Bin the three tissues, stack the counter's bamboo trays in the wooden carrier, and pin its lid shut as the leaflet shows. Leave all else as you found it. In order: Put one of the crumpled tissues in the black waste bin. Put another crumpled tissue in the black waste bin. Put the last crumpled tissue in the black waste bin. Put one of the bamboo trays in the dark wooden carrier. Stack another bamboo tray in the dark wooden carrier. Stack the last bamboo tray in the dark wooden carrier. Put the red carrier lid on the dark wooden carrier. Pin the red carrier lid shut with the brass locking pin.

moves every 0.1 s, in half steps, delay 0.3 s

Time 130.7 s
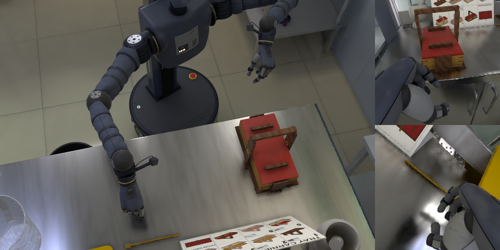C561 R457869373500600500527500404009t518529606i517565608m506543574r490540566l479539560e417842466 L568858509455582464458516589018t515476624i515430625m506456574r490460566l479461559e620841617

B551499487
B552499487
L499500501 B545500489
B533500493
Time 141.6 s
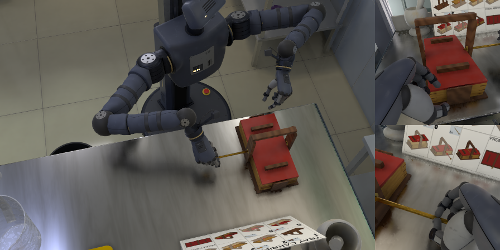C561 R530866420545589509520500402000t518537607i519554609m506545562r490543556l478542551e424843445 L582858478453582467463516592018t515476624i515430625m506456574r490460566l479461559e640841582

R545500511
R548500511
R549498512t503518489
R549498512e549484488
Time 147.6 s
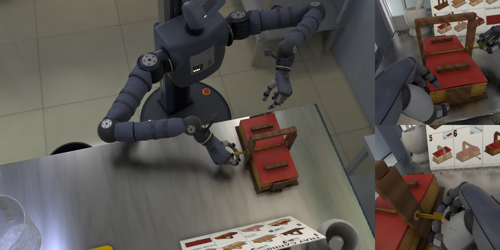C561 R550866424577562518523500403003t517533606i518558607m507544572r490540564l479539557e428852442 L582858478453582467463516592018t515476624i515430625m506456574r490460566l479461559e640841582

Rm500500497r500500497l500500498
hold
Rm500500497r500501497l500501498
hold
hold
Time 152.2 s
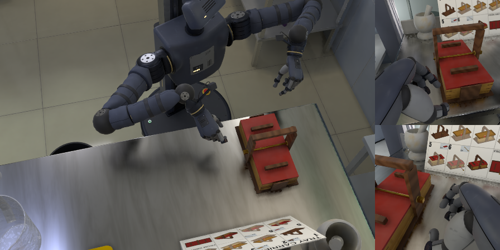C561 R535852441559581507523491403025t516519606i516574607m507543574r490540566l478539559e426840445 L592847488453582467463516592018t515476624i515430625m506456574r490460566l479461559e638843594

hold
hold
hold
hold
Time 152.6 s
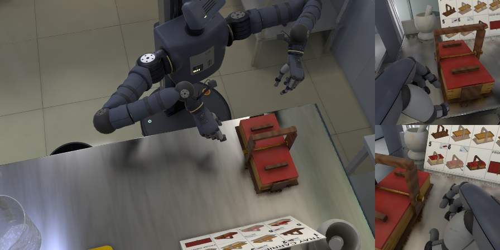C561 R535851441558581506523491403025t516519606i516574607m507543574r490540566l478539559e426839445 L592846488453582467463516592018t515476624i515430625m506456574r490460566l479461559e638843594

hold
hold
hold
hold
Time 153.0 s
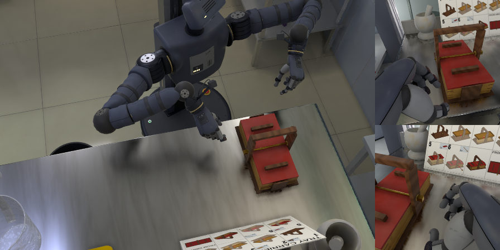C561 R535851441558581506523491403025t516519606i516574607m507543574r490540566l478539559e426839445 L592846488453582467463516592018t515476624i515430625m506456574r490460566l479461559e638843594

hold
hold
hold
hold
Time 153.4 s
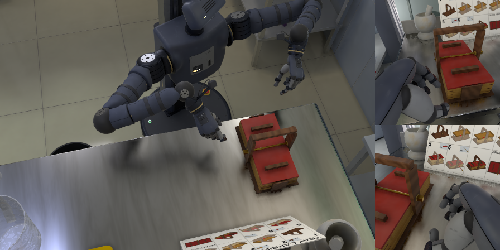C561 R535851441558581506523491403025t516519606i516574607m507543574r490540566l478539559e426839445 L592846488453582467463516592018t515476624i515430625m506456574r490460566l479461559e638843594

done
